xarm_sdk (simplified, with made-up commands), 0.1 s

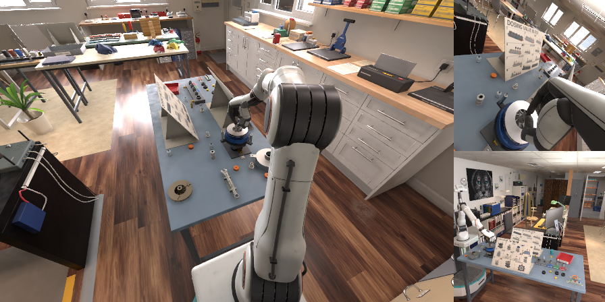R 663 -197 155, 0 1 -100, 95 31 0, 0, tips 24 52 155, 26 79 157, 9 63 94, -14 60 84, -31 57 76. Base. Head -22 45. Camera 17 125 689, 66 -27 -71, -37 -93 0
arm.set_servo_cartesian([662.7, -197.0, 155.5, -179.9, -0.4, 108.2])
arm.set_gripper_position(0)
arm.move_thumb(23.9, 51.5, 154.5)
arm.move_index(25.8, 79.2, 157.5)
arm.move_middle(9.4, 63.2, 94.3)
arm.move_ring(-14.3, 59.5, 83.9)
arm.move_little(-30.8, 57.2, 76.3)
base.move(0.0, 0.0, 0.0)
head.move(-22.0, 44.8)

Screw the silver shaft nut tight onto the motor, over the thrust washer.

arm.set_servo_cartesian([661.0, -197.3, 155.5, -180.4, 0.5, 93.7])
arm.move_thumb(25.1, 57.5, 152.5)
arm.move_index(26.7, 72.0, 153.4)
arm.move_middle(9.4, 63.2, 93.9)
arm.move_ring(-14.2, 60.2, 82.4)
arm.move_little(-29.8, 58.3, 74.4)
base.move(-0.1, -0.1, 0.0)
